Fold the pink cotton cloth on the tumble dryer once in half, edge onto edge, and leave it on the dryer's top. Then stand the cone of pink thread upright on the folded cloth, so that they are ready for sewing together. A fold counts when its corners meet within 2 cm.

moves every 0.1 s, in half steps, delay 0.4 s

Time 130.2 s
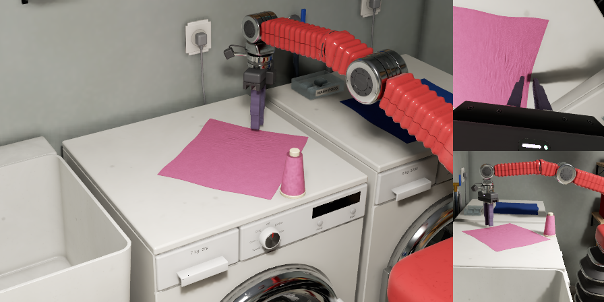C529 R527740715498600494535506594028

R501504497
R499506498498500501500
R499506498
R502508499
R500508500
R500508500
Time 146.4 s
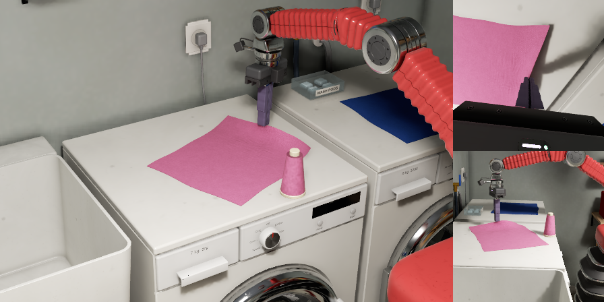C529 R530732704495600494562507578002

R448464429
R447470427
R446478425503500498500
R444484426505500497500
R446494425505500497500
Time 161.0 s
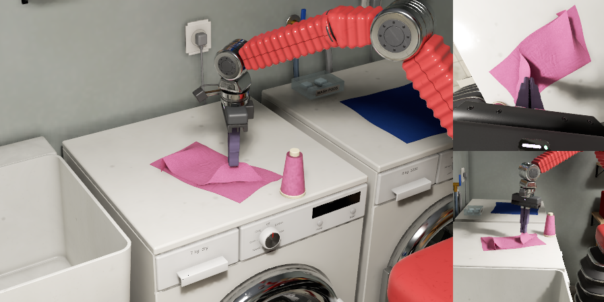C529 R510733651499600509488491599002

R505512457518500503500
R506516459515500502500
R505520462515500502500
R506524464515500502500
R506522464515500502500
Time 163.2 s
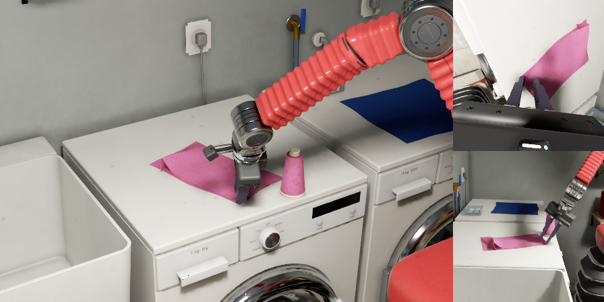C529 R513740626493588547490453588030

R503442486500502500540
R501432495497508502540
R499436510488518503540
R494448525483526503540
R489458537481530504500
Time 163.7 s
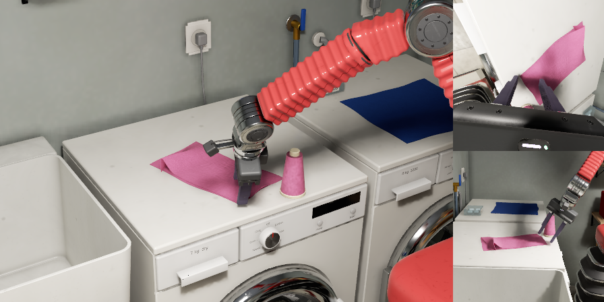C529 R513735624493588547490453588061

R486468543481530504500
R484474547481530504500
R482478548483530506500
R481482551483528506500
R481482551481528504500
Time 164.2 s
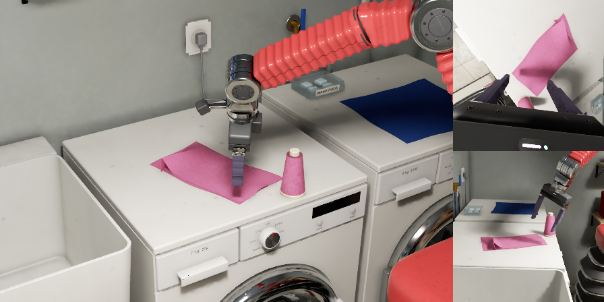C529 R512721630499593535510465593106

R479482550483530503500
R479484550484530505500
R480484549483528506500
R481484546483526506500
R483486538486522504500
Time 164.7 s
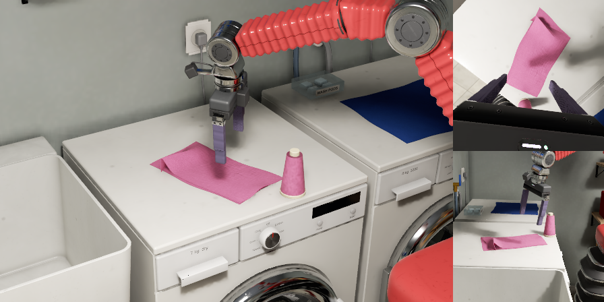C529 R507715643502598518537483591114

R487488529490516503500
R492492519495512503500
R496496509497506502500
R500496504
R501496502500500500500
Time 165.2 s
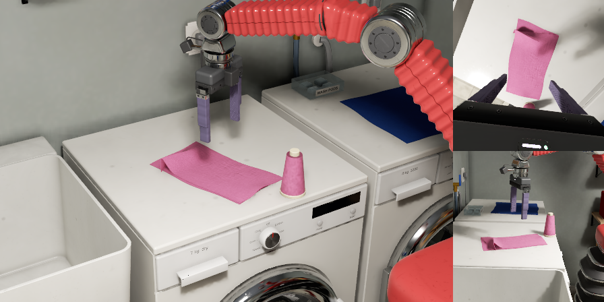C529 R502712655501600502558497581114

hold
hold
R484506493505500501460
R465518488512500504460
R447528485517500506460
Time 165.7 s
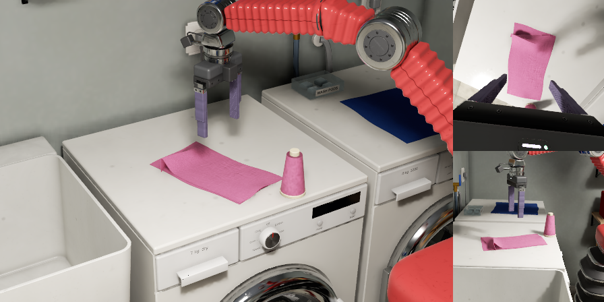C529 R501711657500600500561500579114

R436534482522500505500
R429538479526500508460
R427538479525500511460
R428538480524500509460
R431542483524500509460
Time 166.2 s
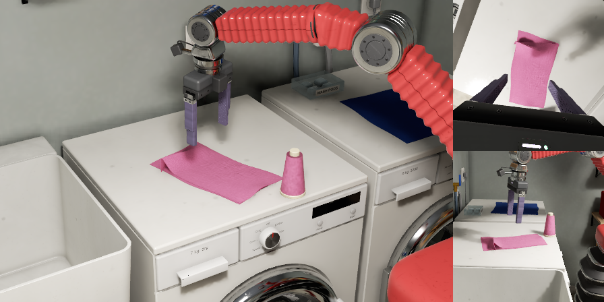C529 R492716655497599510561494579106

R446554488519500508460
R465564496509498504460
R483562506504498502460
R497550514501500502460
R502532515498500501460
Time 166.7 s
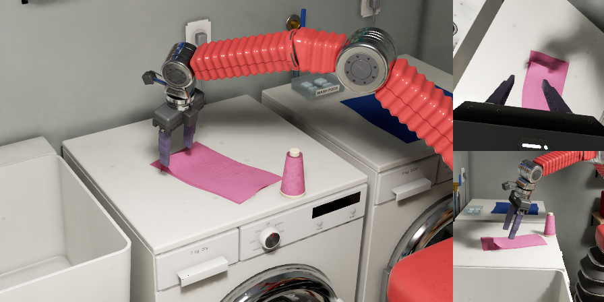C529 R473728649490594531563481576069

R503516512498500501462
hold
hold
hold
hold
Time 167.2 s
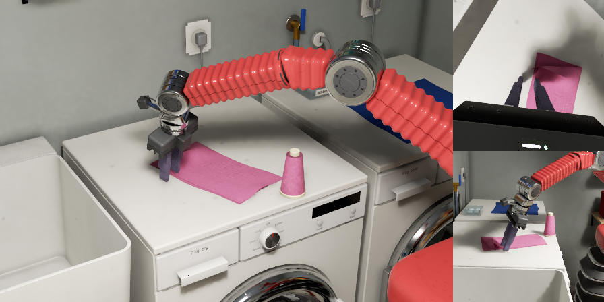C529 R470742652489594533563480575024

R493496509
R486496520
R482498525
R481498523
R480498521
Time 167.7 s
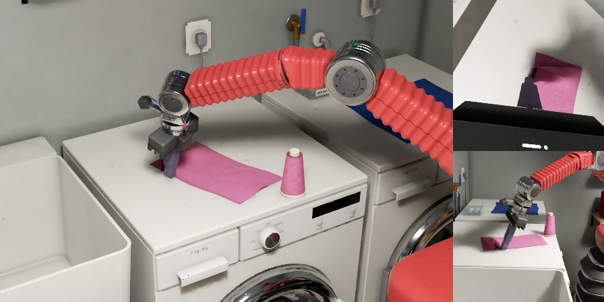C529 R470742653489594533563481575000

R477498521
R474498518
R473496514
R474490507
R475484501503500501500
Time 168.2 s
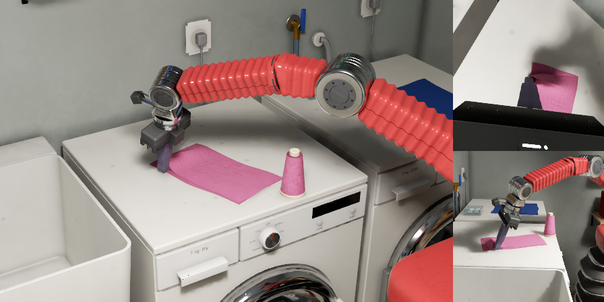C529 R465742659489594533563481575000

R478480495
R483474491
R490470492
R498468492
R500468493
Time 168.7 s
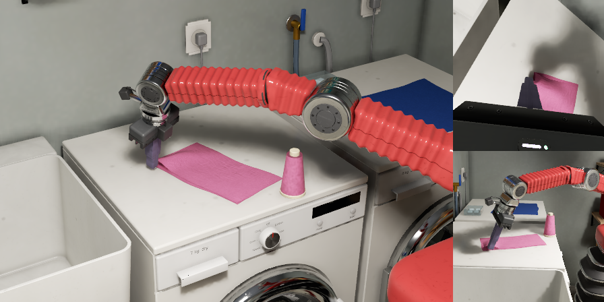C529 R458740661489593534563480575000

R500464493500500500540
R510462489495500499540
R519456489491500496540
R527458491491500496540
R534466491490500495540
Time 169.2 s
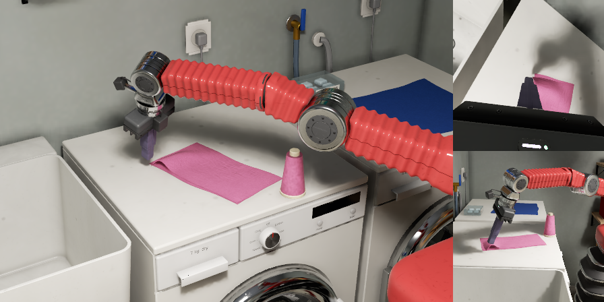C529 R456732659489593534563480575000

R539466491489500497540
R547468493488500496540
R562472495485500495540
R578476498483500494540
R588474496481500495540
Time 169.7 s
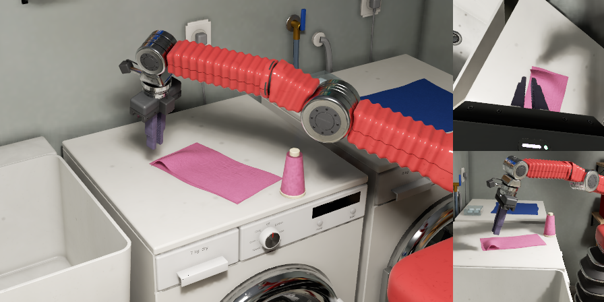C529 R462722656492596526562484577018

R594476497480500493540
R595476499479500492500
R592476498481500492500
R576478499488500496500
R557482498
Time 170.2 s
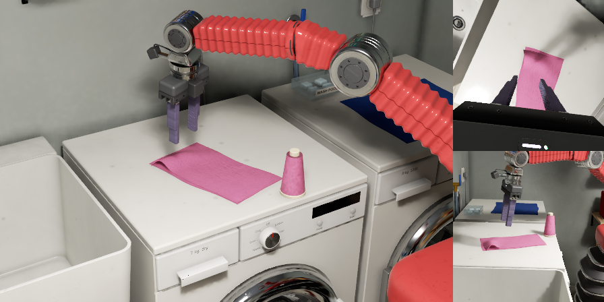C529 R482716655495599512561493579063

R532492499
hold
R501498502499500498500
hold
hold
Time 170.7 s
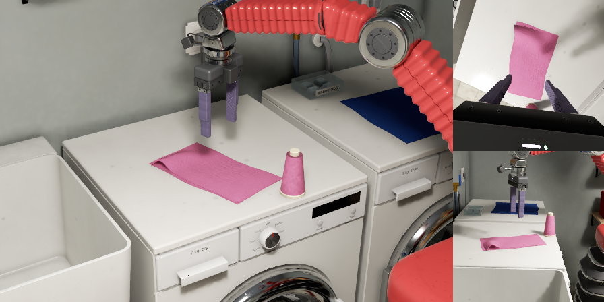C529 R502711655499600501561500579090

R486506504501500502460
R472518512504500502460
R456532520505500504460
R443538525504500507500
R434546530505502509500
